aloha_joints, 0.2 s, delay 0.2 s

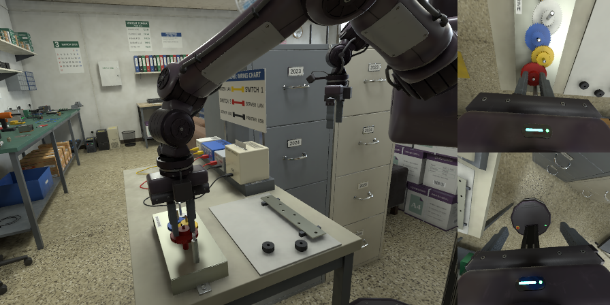R joints 158 20 -125 136 -39 40 -155, 300 -61 215, 0 0 -100, 0 -100 0, 110. L joints -37 121 9 86 -59 26 74, 450 527 86, 0 0 -100, -53 -85 0, 23. Torso joints 697. Base. Camera 95 846 372, 56 -78 -27, -82 -57 -5
[-0.654, 2.108, 0.154, 1.501, -1.024, 0.454, 1.294, 0.21, 2.761, 0.348, -2.174, 2.380, -0.683, 0.691, -2.707, 1.00, 0.697, 0.000, 0.000, 0.000]

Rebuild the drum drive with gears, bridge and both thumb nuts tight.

[-0.654, 2.108, 0.154, 1.501, -1.023, 0.454, 1.294, 0.38, 2.761, 0.348, -2.175, 2.380, -0.683, 0.691, -2.707, 1.00, 0.697, 0.000, 0.000, 0.000]
